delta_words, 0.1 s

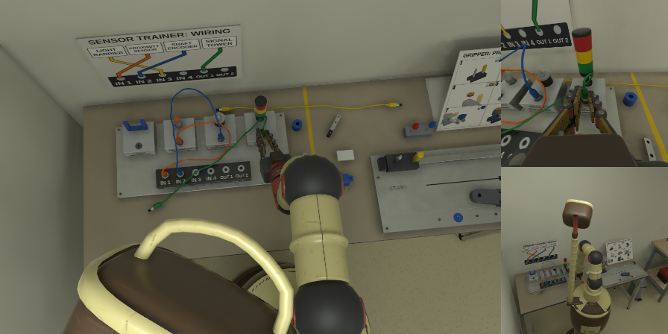R 43 1386 475, -24 52 82, 97 8 23, 14. Camera 1485, 0 96 26, 100 0 0

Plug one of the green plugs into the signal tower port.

R down 8 near 2 tipnear 1 close 14
